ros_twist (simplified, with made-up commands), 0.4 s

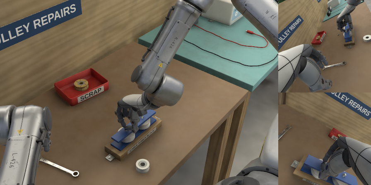R 561 19 81, 7 13 -99, 99 -9 5, 0, tips 18 40 122, 19 62 124, 7 49 68, -11 46 60. L 594 319 178, 0 0 -100, -57 82 0, 43, tips 14 -21 134, 26 -80 135, 7 -81 135, -11 -43 71. Base. Camera 12 628 861, 50 -61 -61, -77 -64 1

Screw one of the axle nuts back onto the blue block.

right_twist: {linear: {x: 0.002, y: 0.000, z: -0.005}, angular: {x: 0.00, y: 0.00, z: -1.51}}
right_gripper: {position: 0.000}
right_thumb: {thumb_x: 0.000, thumb_y: 0.000, thumb_z: 0.000}
right_index: {index_x: 0.000, index_y: 0.000, index_z: 0.000}
right_middle: {middle_x: 0.000, middle_y: 0.000, middle_z: 0.000}
right_ring: {ring_x: 0.000, ring_y: 0.000, ring_z: 0.000}
left_twist: {linear: {x: -0.001, y: 0.001, z: 0.000}, angular: {x: 0.00, y: 0.00, z: 0.00}}
left_gripper: {position: 0.043}
left_thumb: {thumb_x: 0.000, thumb_y: 0.000, thumb_z: 0.000}
left_index: {index_x: 0.000, index_y: 0.000, index_z: 0.000}
left_middle: {middle_x: 0.000, middle_y: 0.000, middle_z: 0.000}
left_ring: {ring_x: 0.000, ring_y: 0.000, ring_z: 0.000}
cmd_vel: {linear: {x: 0.000, y: 0.000}, angular: {z: 0.000}}
